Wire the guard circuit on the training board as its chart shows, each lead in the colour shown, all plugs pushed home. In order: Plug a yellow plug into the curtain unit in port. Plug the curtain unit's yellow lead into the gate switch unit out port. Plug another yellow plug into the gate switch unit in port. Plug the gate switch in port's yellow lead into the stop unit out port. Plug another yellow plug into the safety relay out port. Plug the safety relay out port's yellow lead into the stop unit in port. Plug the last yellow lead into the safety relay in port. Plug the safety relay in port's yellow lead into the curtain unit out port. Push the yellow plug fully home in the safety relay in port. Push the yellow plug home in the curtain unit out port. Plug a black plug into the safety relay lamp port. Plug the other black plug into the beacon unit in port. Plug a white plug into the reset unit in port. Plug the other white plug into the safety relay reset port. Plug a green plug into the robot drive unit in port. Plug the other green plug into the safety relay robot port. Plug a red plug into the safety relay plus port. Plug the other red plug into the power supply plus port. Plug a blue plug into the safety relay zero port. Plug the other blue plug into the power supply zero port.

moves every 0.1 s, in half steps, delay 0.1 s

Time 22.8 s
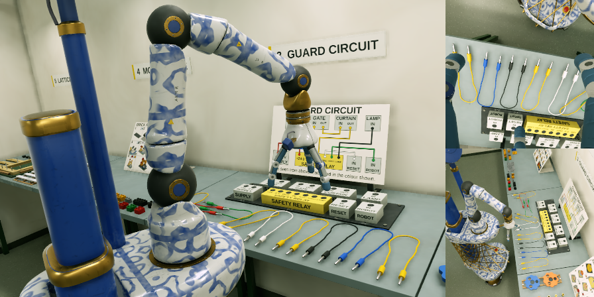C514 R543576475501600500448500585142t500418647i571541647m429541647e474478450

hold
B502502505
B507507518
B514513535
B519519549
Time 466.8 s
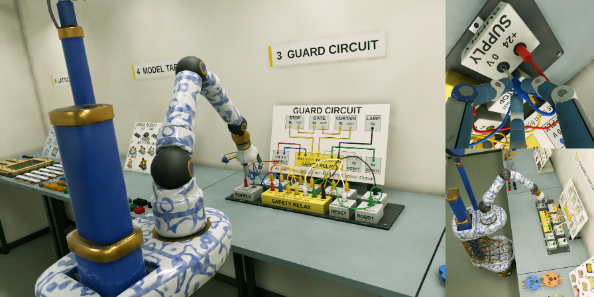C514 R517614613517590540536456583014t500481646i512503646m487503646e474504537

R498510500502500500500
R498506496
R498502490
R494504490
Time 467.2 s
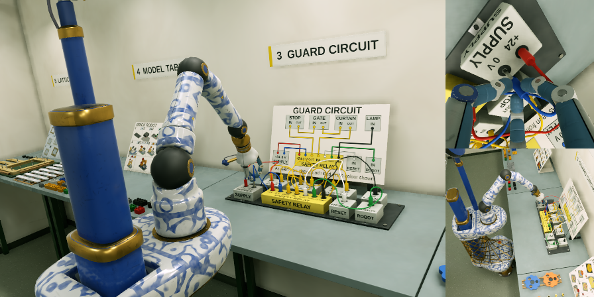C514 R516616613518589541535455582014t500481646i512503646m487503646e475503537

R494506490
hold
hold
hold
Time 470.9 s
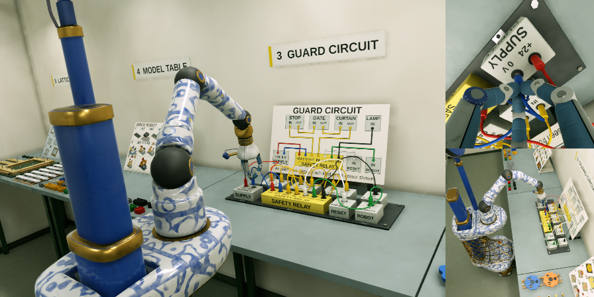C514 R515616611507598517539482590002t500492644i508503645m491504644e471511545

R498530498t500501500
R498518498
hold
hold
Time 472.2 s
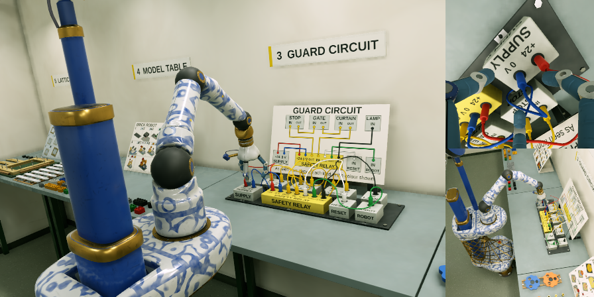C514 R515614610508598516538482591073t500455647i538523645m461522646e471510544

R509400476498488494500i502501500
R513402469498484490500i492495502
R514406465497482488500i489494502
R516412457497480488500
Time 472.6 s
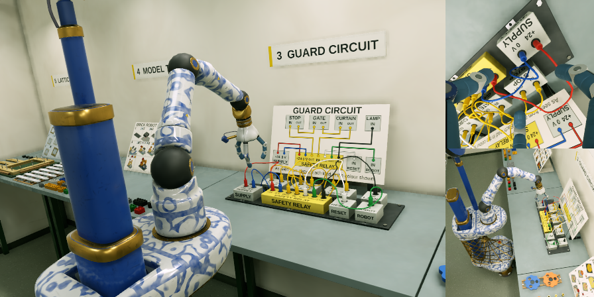C514 R517591604512598517526480594079t500455647i546526646m461523646e467496531

R520422449497478488500e487458441
R525442435499474486500i498499500e489458434
R530460422499472484500
R534472414501472482500
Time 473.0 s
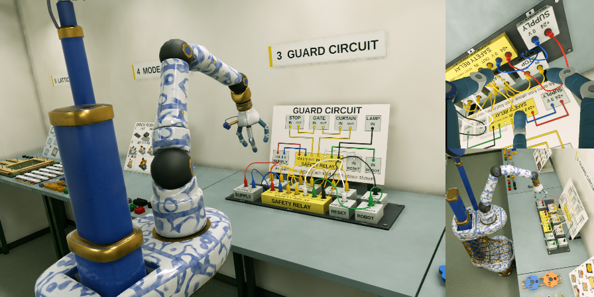C514 R522576592519596520507479597075t500455646i540523647m461523646e465487516

R536480408501470482500
R535484404503470482500
R536490406503472484500
R534496410505472484500
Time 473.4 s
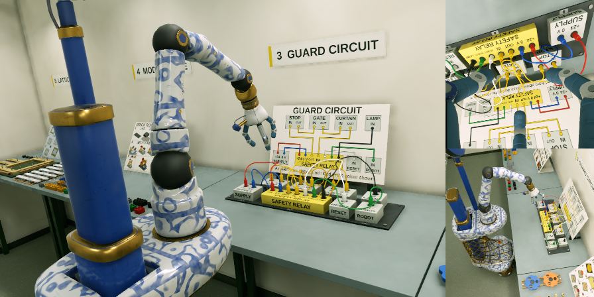C514 R531572572527592528482477596075t500455647i540523647m461523646e466480496

R530504418505474486500
R528514425505478488500
R525522437504482490500
R516518463502490494500
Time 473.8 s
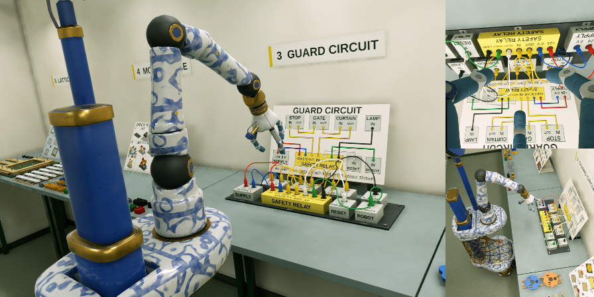C514 R537573557530588536464475590075t500455647i540523647m461523646e466478486

R505506488
hold
R500500500
hold
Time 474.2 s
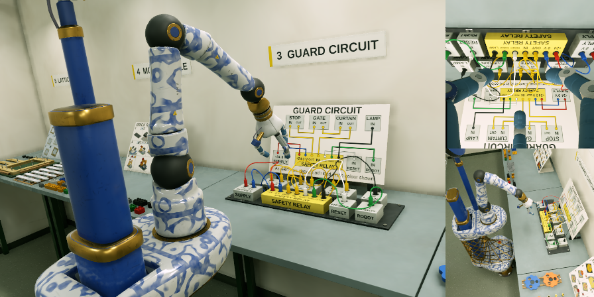C514 R538575552531587539459476588075t500455647i540523647m461523646e466478484

hold
hold
hold
hold
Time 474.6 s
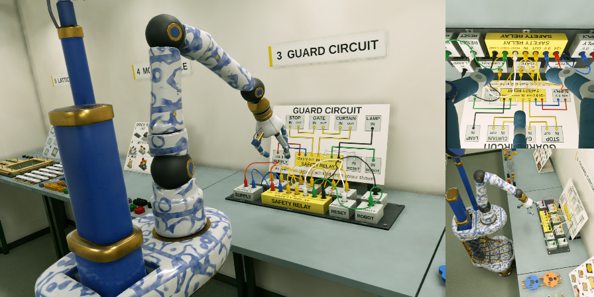C514 R539575552531587538459476588075t500455647i540523647m461523646e466478484

hold
hold
hold
hold
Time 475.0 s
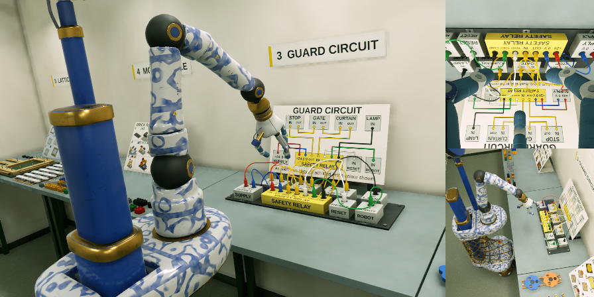C514 R539575552531587538459476588075t500455647i540523647m461523646e466478484

done
